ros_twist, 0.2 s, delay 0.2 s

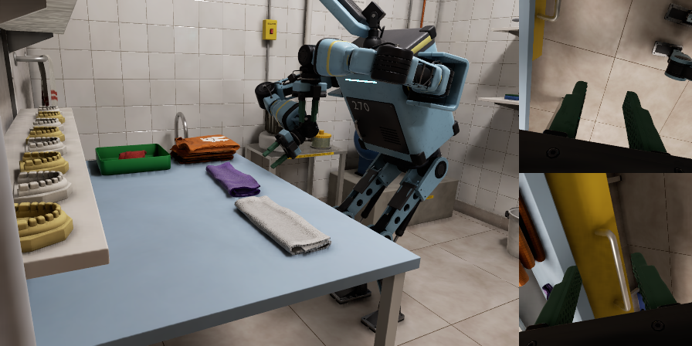R 488 -125 746, 80 -6 -60, -60 2 -80, 53. L 445 52 933, 1 1 -100, -100 -1 -1, 39. Base. Camera 1234 1166 1129, -46 -84 -28, -88 47 3

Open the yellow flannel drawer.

right_twist: {linear: {x: 0.027, y: 0.070, z: -0.068}, angular: {x: -0.01, y: -0.20, z: 0.08}}
right_gripper: {position: 0.050}
left_twist: {linear: {x: 0.000, y: 0.000, z: 0.000}, angular: {x: 0.00, y: 0.00, z: 0.00}}
left_gripper: {position: 0.039}
cmd_vel: {linear: {x: 0.000, y: 0.000}, angular: {z: 0.00}}
